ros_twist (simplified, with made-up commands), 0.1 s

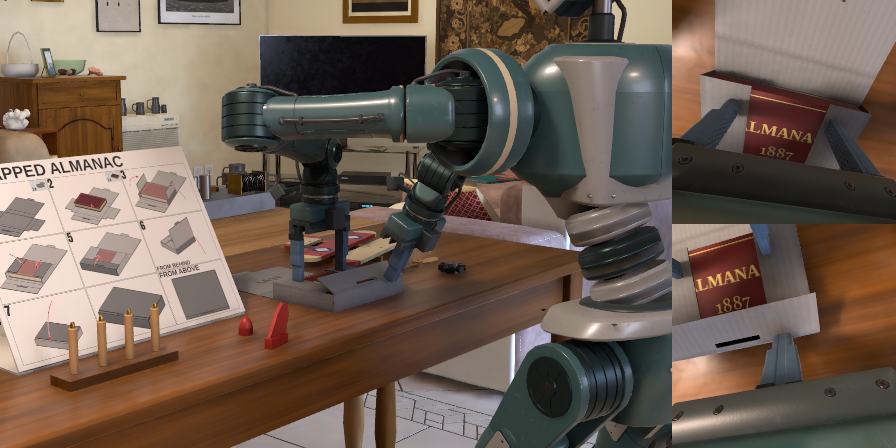R 340 161 43, 43 16 -89, 34 -94 0, 0. L 432 255 42, 0 0 -100, 35 -94 0, 103. Base. Camera -1148 1112 445, 86 -48 -18, -49 -87 0

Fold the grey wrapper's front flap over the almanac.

right_twist: {linear: {x: 0.015, y: 0.004, z: -0.016}, angular: {x: 0.00, y: 0.00, z: 0.00}}
right_gripper: {position: 0.001}
left_twist: {linear: {x: 0.000, y: 0.000, z: 0.000}, angular: {x: 0.00, y: 0.00, z: 0.00}}
left_gripper: {position: 0.103}
cmd_vel: {linear: {x: 0.000, y: 0.000}, angular: {z: 0.00}}
